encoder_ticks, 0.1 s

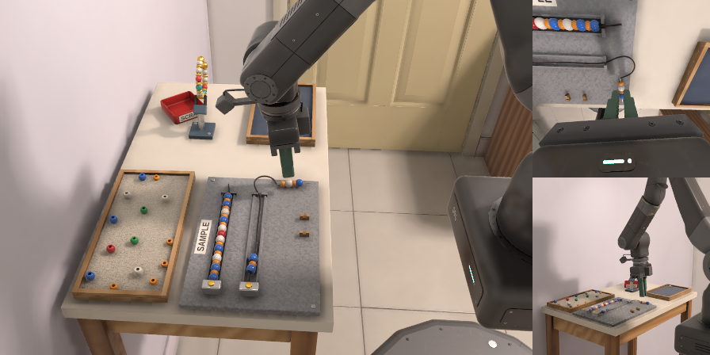R joints 8 43 100 -3 44 -14, 458 -132 45, -12 -1 -99, 13 -99 0, 9. Torso joints 484. Base. Camera 443 575 637, 6 -75 -66, -100 -7 0
2143,2539,3183,2019,2546,1893,9,484,0,0,2048

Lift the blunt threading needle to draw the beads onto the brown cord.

2152,2516,3224,2037,2462,1870,9,484,0,0,2048
